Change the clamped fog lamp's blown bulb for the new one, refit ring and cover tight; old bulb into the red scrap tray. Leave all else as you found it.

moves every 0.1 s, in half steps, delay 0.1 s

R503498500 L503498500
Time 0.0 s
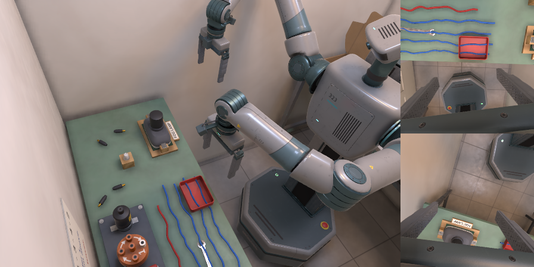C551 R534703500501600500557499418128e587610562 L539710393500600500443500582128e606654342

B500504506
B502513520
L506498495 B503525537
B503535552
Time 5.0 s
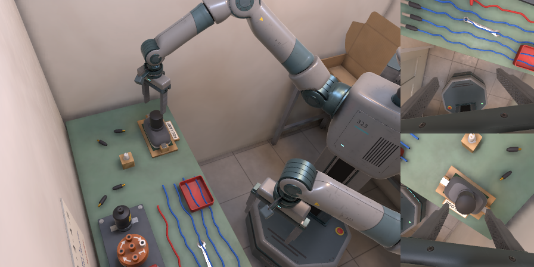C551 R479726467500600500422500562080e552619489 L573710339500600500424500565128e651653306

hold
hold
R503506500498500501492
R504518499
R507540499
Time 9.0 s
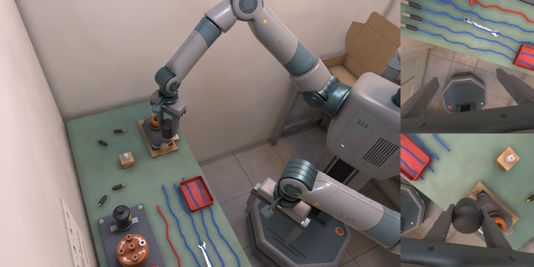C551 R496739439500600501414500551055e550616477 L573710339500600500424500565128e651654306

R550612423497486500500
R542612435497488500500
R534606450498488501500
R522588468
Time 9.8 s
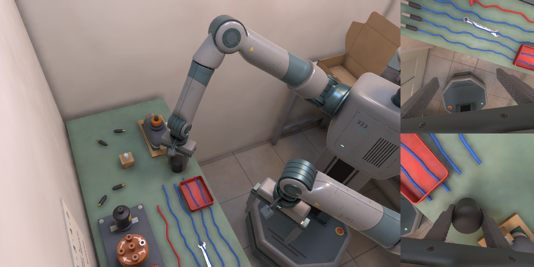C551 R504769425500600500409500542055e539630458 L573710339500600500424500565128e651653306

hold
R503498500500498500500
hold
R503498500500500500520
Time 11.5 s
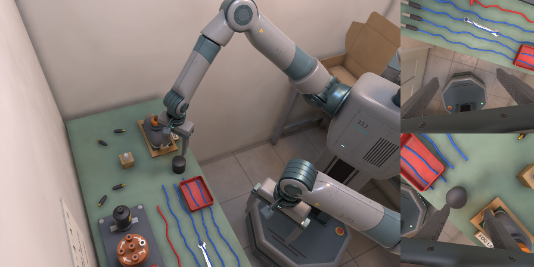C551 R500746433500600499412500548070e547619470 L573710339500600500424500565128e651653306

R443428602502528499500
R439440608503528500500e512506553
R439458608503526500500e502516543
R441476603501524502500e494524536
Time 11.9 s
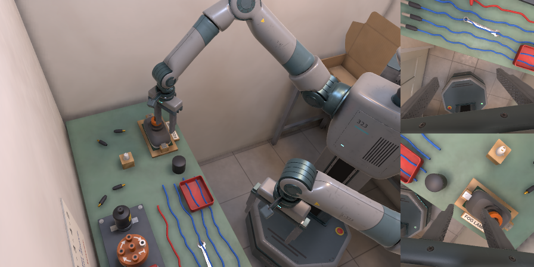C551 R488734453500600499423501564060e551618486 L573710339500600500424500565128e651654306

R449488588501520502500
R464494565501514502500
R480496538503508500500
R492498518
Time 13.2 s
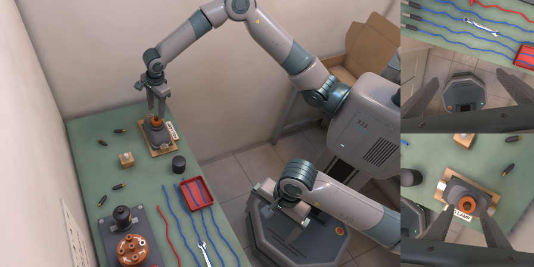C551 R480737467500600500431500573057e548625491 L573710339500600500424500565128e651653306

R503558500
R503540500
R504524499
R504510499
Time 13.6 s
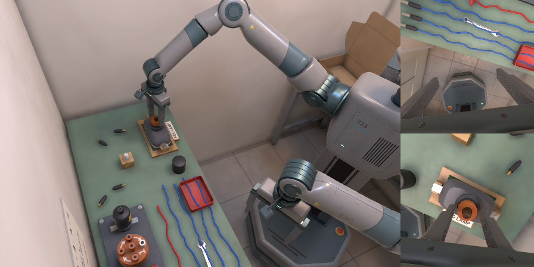C551 R479747467500600500433500574057e545629490 L573710339500600500424500565128e651653306

hold
hold
hold
R503496500500500500460
R503496500500500500460
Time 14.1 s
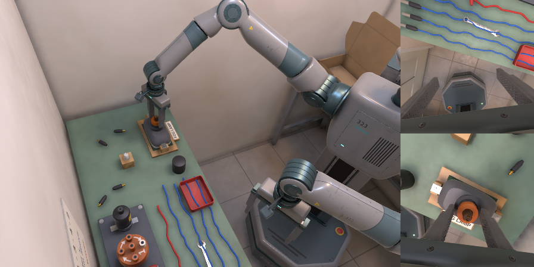C551 R480749467500600500433500574057e545630490 L573710339500600500424500565128e651653306

R503496500500500500460
R503496500500500500490
R503496500501500502490
R503496500501500502490
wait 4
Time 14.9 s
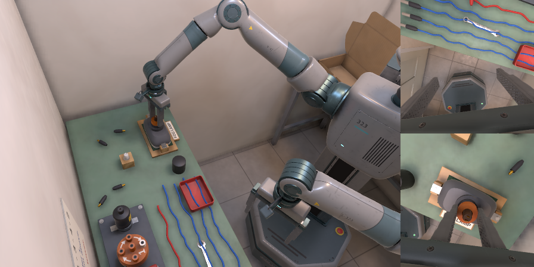C551 R480748467500600500433501574042e545630490 L573710339500600500424500565128e651653306

R503496500501480502500
R503496500501458502500e498512510
R503496500501420502500
R503496500500390503500e500532540
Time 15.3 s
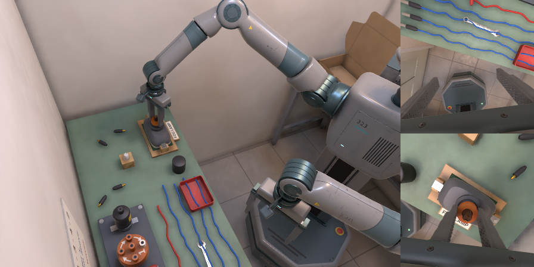C551 R480748467501600500418501557042e545631493 L573711339500600500424500565128e651654306

R503496500500370503500
R503496500500364503500
R503496500500362503500e499548548
R503496500498362501500
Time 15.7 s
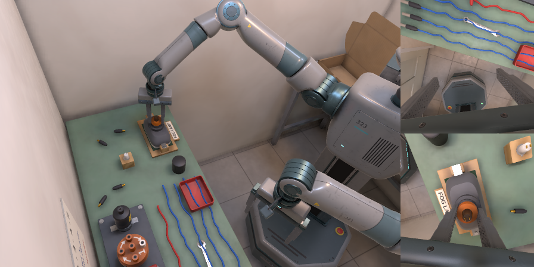C551 R480748467500600500401500490042e545636500 L573710339500600500424500565128e651654306

R503494500498362501500e499548538
R503494500500362500500
R503494500500360500500
R503494500500360500500e498548528
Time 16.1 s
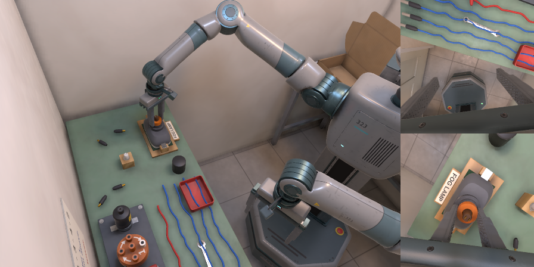C551 R480748467500600500452500412042e546646509 L573710339500600500424500565128e651654306

R503494500500360500500
R503494500500362500500e499536517
R503494500500362500500
R503494500500360500500
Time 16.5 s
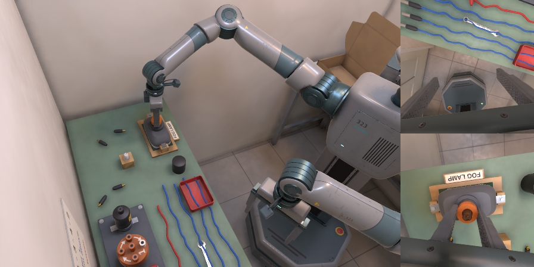C551 R480748467500600500535500406042e546653513 L573710339500600500424500565128e651654306

R503494500500360500500e498538513
R503494500500360500500
R504494502501362502500e499526508
R504494502501362502500
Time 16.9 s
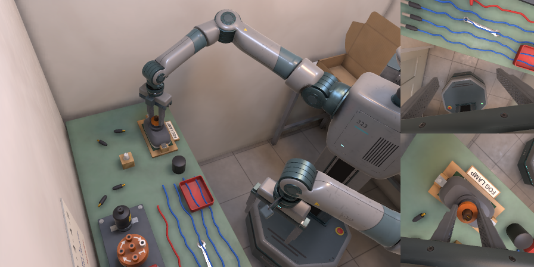C551 R480748467500600500590500455042e546658516 L573710339500600500424500565128e651654306

R503492500500360500500
R503492500500360500500e500524506
R503492500500360500500e496524501
R503492500501360502500e498516501
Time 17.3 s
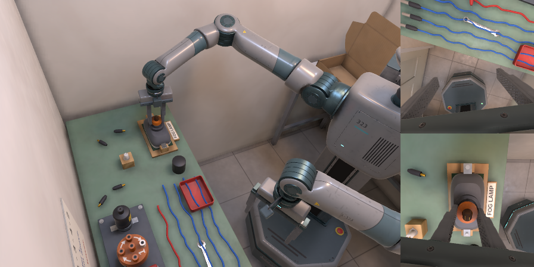C551 R480748467500600500588500548042e547664518 L573710339500600500424500565128e651654306

R503492500501360502500
R501492502501362502500
R501492502501364502500
R501492502501368502500
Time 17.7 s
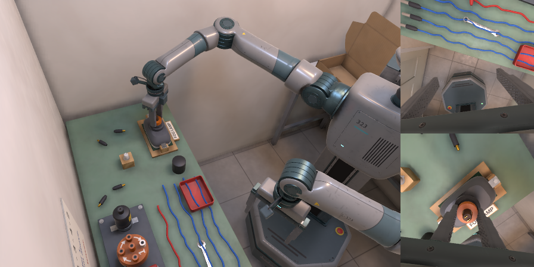C551 R480748467500600500521500598042e547668519 L573710339500600500424500565128e651654306

R501492502501392502500e500504500
R503492500501420502500
R503492500500456503500
hold
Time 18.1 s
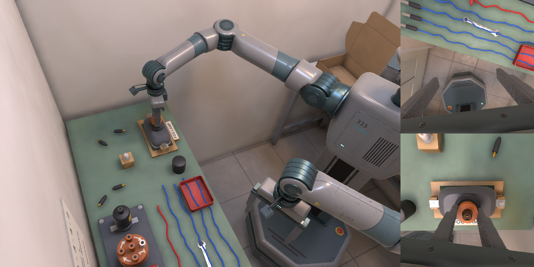C551 R480748467500600500467500594042e546669519 L573710339500600500424500565128e651654306

hold
hold
hold
R503492500501500502514
hold
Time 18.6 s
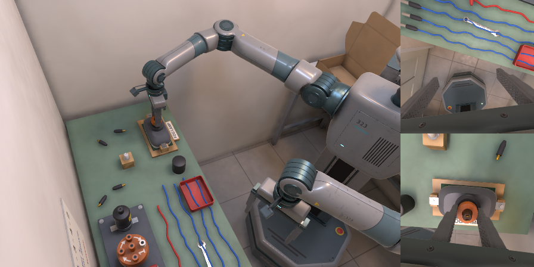C551 R480748467500600500465500594042e547670519 L573710339500600500424500565128e651654306

hold
hold
R505498503498512501500
R505498503498530501500
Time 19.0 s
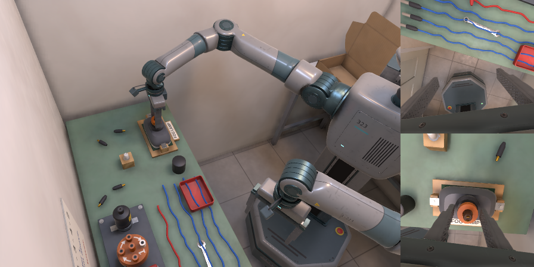C551 R479747466500600500465500594056e546669519 L573710338500600500424500564128e651654306

R505498503498560501500
R507496502500592500500e496486493
R507496502500618500500
R507496502500632500500e498476491
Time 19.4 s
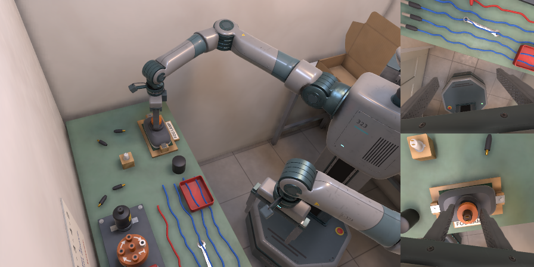C551 R479747466500600500505500600056e546668519 L573710339500600500424500565128e651654306

R505498503498638501500
R505498503498640501500e498476491
R504498502498640501500
R504498502499640498500
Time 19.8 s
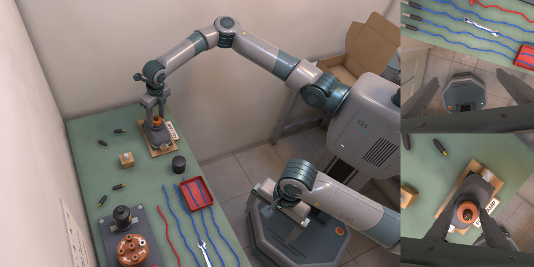C551 R479748466499600500578501562056e547664518 L573710339500600500424500565128e651654306

R504496502497640500500e495480488
R504496502498638501500
R505496503500638500500e498468486
R506496500500638500500
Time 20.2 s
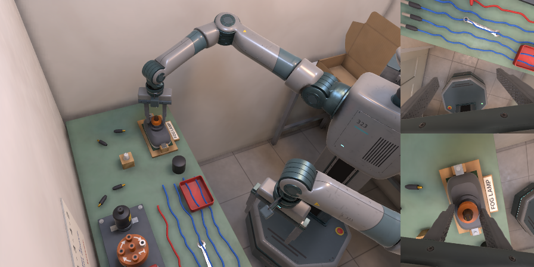C551 R479748467499600500598500482056e547659516 L573710339500600500424500565128e651654306

R506496500500640500500
R504498502500640500500e497470481
R504498502497640500500
R504496502498640501500
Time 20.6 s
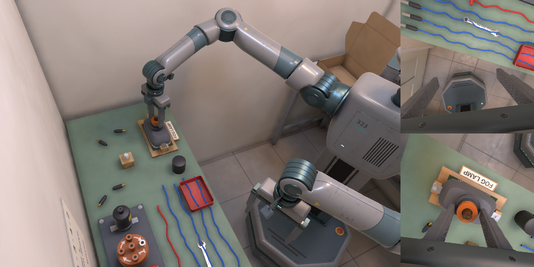C551 R480748467500600500550500413056e546653514 L573710339500600500424500565128e651654306

R504496502498640501500e496468477
R504496502500638500500
R504498502499638498500e494464468
R503498500497638500500
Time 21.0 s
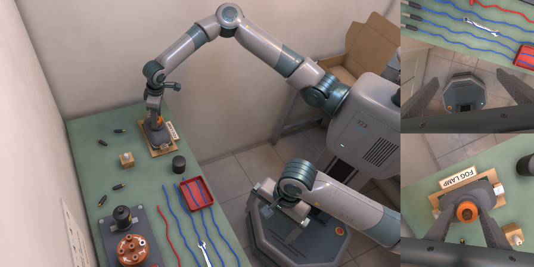C551 R480748467500600500467500406056e546647510 L573710339500600500424500565128e651654306

R503496500498640501500
R504498499498640501500e494462460
R504496499500640500500
R503496500500638500500e493460448
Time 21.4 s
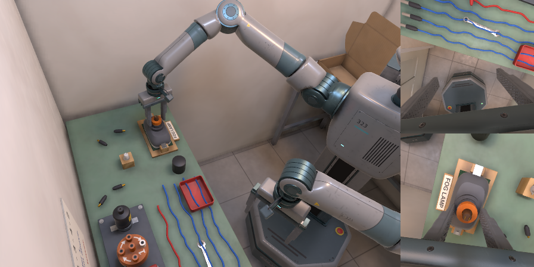C551 R480748467500600500411500454056e546641506 L573710339500600500424500565128e651654306

R503496500500638500500
R504498502498636501500e494462444
R504498502498620501500
R504496502498594501500
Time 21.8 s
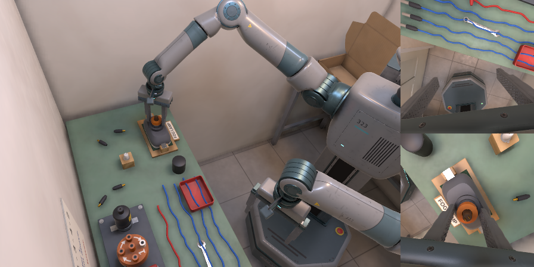C551 R480748467500600500411500546056e545632494 L573711339500600500424500565128e651654306

R503496500500560500500
R503496500500530500500
R501498502500510500460
R503498500500502500460
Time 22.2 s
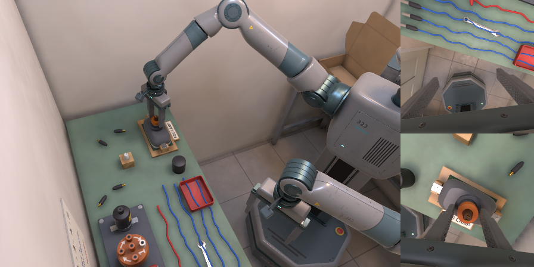C551 R480748467500600500433500574056e545630491 L573710339500600500424500565128e651654306

R503498500500500500460
R503496500500498500490
R503496500500488500490
R503496500500470500490
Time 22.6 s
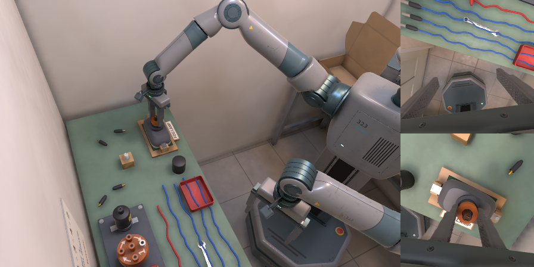C551 R480748467500600500432500574043e545630491 L573710339500600500424500565128e651654306

R503496500500440500500
R503496500500408500500e499530535
R503496500500382500500
R503496500500368500500
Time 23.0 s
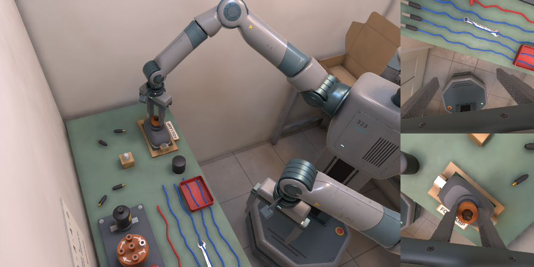C551 R480748467500600500409500541043e545634497 L573710339500600500424500565128e651653306

R503496500500362500500e499548545
R503496500500362500500
R503494500500362500500
R503494500500362500500e497548534
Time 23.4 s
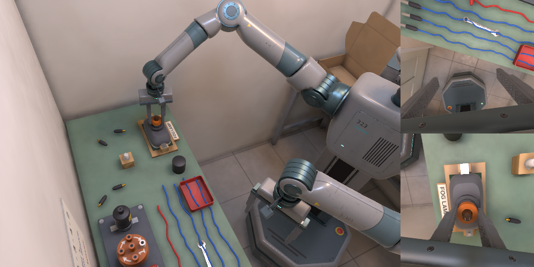C551 R480748467500600500409500459043e546642506 L573710339500600500424500565128e651654306

R503494500500360500500
R503494500500360500500
R503494500501360502500e497544521
R503494500501360502500
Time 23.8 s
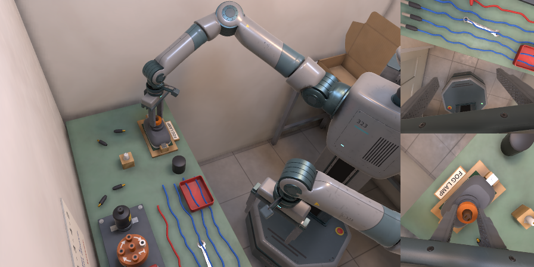C551 R480748467500600500461500408043e546648511 L573710339500600500424500565128e651653306

R503494500501360502500e498534513
R503492500501362502500
R503492500501362502500
R503492500501362502500e497532508
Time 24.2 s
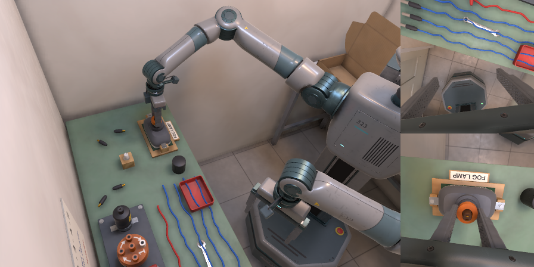C551 R480748467500600499554499416043e547656515 L573710339500600500424500565128e651654306

R503492500501360502500e497528505
R503492500501360502500e498522504
R503492500501360502500
R503492500501360502500
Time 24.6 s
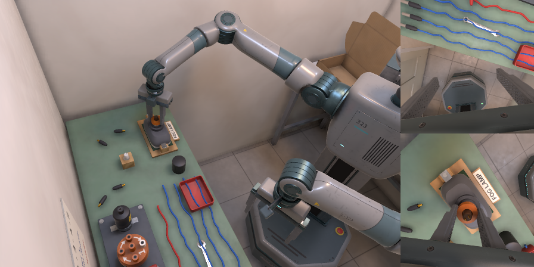C551 R480748467501600500599499486043e546661517 L573710339500600500424500565128e651654306

R503492500500360503500
R503490500500360503500e498520504
R503490500500362503500e501514504
R503490500500362503500
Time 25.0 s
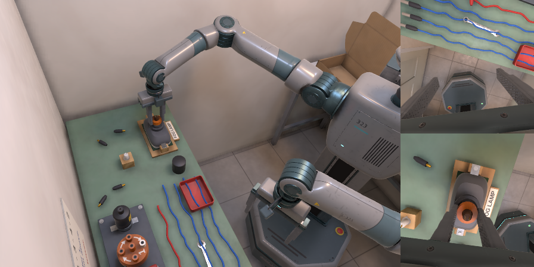C551 R480748467501600500575499566043e546665518 L573710339500600500424500565128e651653306

R503490500498362501500
R503490500498362501500
R503490500498378501500
R503490500498406501500
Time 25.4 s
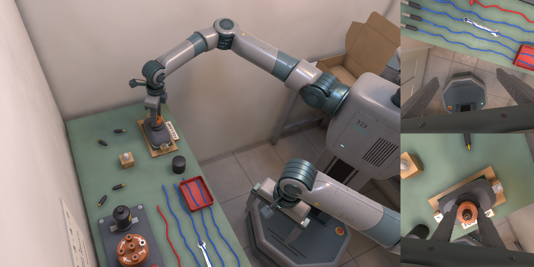C551 R480748467500600500500500600043e547669519 L573710339500600500424500565128e651654306

R503490500498440501500
R503490500498470501500
hold
hold
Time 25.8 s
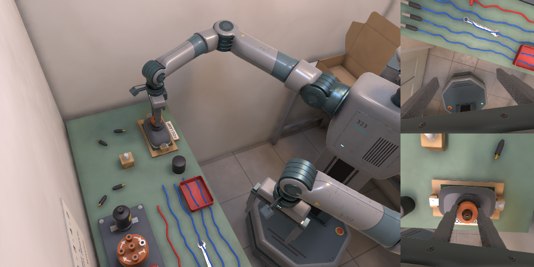C551 R480748467500600500466500594043e547670519 L573710339500600500424500565128e651654306

hold
R503490500498500501514
hold
hold
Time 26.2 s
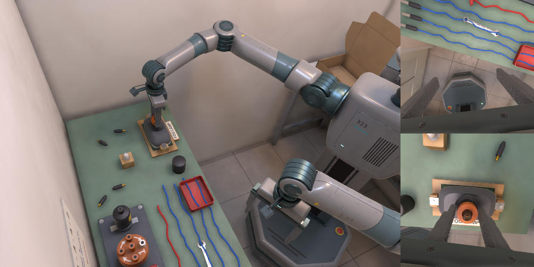C551 R479747466500600500465500594057e546670519 L573710339500600500424500565128e651654306

hold
R505500503500504500500
R505498503500520500500e502490499
R507498502500544500500
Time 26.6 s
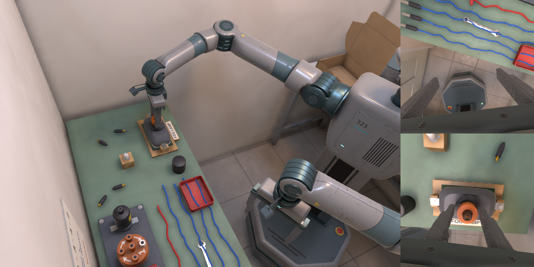C551 R479747466500600500466500594057e546670519 L573711339500600500424500565128e651654306

R507496502498580501500
R507500502498610501500
R505500503498630501500e498484494
R505500503500632500500
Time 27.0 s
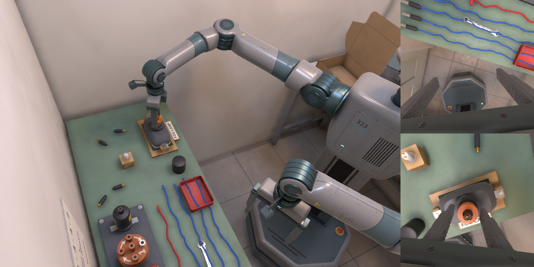C551 R479747466499600500527501596057e547668519 L573710339500600500424500565128e651654306

R505498503500610500500
R507498502500580500500
R507498502498546501500
R507498502500520500460
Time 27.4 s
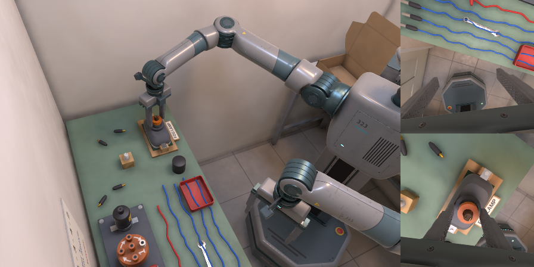C551 R479748466500600500572500570057e546666518 L573711339500600500424500565128e651654306

R504496502500504500460
R505496503500500500460
R503496500498500501490
R503496500498496501490
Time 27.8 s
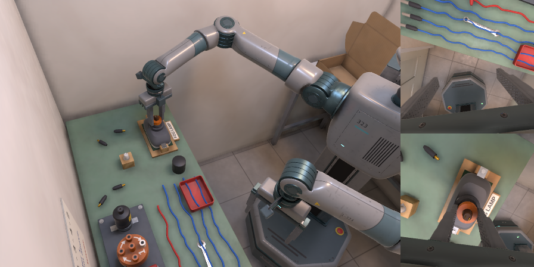C551 R480748467500600500575500566043e547666518 L573710339500600500424500565128e651654306

R503496500500480500490e499496496
R503496500500456500500
R503494500500420500500
R503494500500388500500
